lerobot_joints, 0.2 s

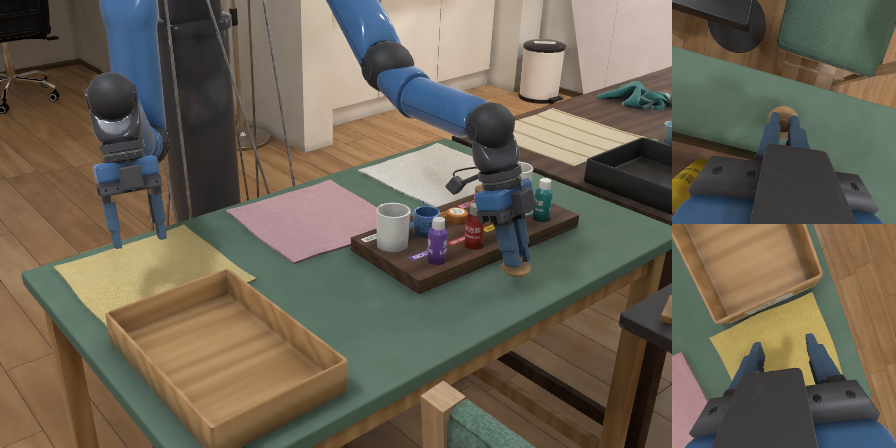R joints 29 0 131 7 -112 -15, 416 -378 877, 33 -6 -94, -18 -98 0, 60. L joints -8 47 47 -5 -74 16, 757 136 820, 34 4 -94, 12 -99 0, 15. Torso joints 606. Base. Camera 1490 -761 1458, -72 52 -46, 59 81 -1
{"right_j1.pos": 29.4, "right_j2.pos": -0.1, "right_j3.pos": 131.0, "right_j4.pos": 6.6, "right_j5.pos": -111.9, "right_j6.pos": -15.4, "right_grip.pos": 64, "left_j1.pos": -8.4, "left_j2.pos": 46.6, "left_j3.pos": 47.0, "left_j4.pos": -5.1, "left_j5.pos": -74.2, "left_j6.pos": 15.6, "left_grip.pos": 16, "t1.pos": 606.1, "forward.pos": 0.0, "left.pos": 0.0, "turn_left.pos": 0.0}

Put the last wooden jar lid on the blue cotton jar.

{"right_j1.pos": 29.4, "right_j2.pos": -0.1, "right_j3.pos": 131.0, "right_j4.pos": 6.6, "right_j5.pos": -111.9, "right_j6.pos": -15.4, "right_grip.pos": 64, "left_j1.pos": -8.4, "left_j2.pos": 46.6, "left_j3.pos": 52.0, "left_j4.pos": -5.0, "left_j5.pos": -79.3, "left_j6.pos": 15.2, "left_grip.pos": 10, "t1.pos": 606.1, "forward.pos": 0.0, "left.pos": 0.0, "turn_left.pos": 0.0}
